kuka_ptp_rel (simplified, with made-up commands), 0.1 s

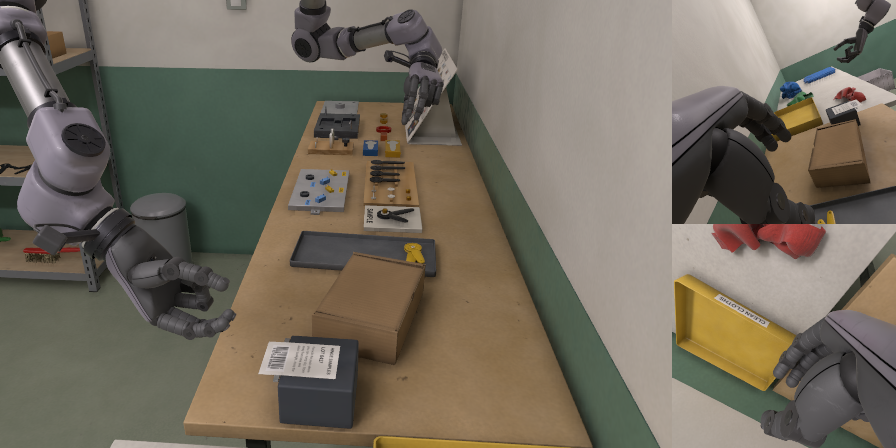R joints -30 71 71 158 -29 84, 387 -642 1099, 97 24 0, 0 0 -100, 33, tips 15 23 125, 23 71 125, 5 70 125, -11 40 67, -27 38 60. L joints -19 18 128 73 -71 -44, 320 130 1115, 0 -50 -87, -50 75 -43, 65, tips 15 -7 124, 24 -87 126, 5 -87 125, -11 -40 66, -27 -38 60. Torso joints 721. Base. Camera 753 -1061 1468, -41 80 -44, 89 46 0

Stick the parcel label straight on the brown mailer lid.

R: GRIP(32.8)
L: GRIP(64.5)
SET_base({forward -6.1, left 26.8, turn_left -1.00})
